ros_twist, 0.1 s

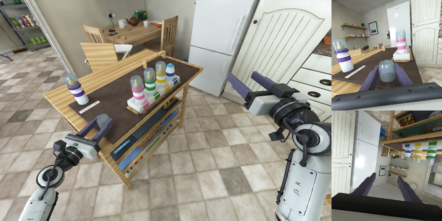R 544 -267 1112, 99 14 -7, -14 99 0, 80. L 525 277 901, 96 -28 -9, -28 -96 0, 55. Base. Head 0 46. Camera 151 0 1351, 70 0 -72, 0 -100 0

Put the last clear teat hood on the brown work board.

right_twist: {linear: {x: 0.000, y: 0.000, z: 0.000}, angular: {x: 0.00, y: 0.00, z: 0.00}}
right_gripper: {position: 0.080}
left_twist: {linear: {x: 0.000, y: 0.004, z: -0.017}, angular: {x: 0.00, y: 0.00, z: 0.00}}
left_gripper: {position: 0.040}
cmd_vel: {linear: {x: 0.000, y: 0.000}, angular: {z: 0.00}}
head: {pan: 0.00, tilt: 0.00}
